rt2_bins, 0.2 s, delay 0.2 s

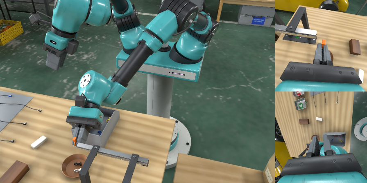R 749 -167 303, 22 -35 -91, -98 -10 -20, 16. L 880 -45 128, 89 11 -45, 8 -99 -8, 3. Camera 1268 272 693, -74 -25 -62, -32 95 -1

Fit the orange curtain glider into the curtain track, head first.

0 128 128 128 128 128 128 212 129 129 128 128 128 128 254
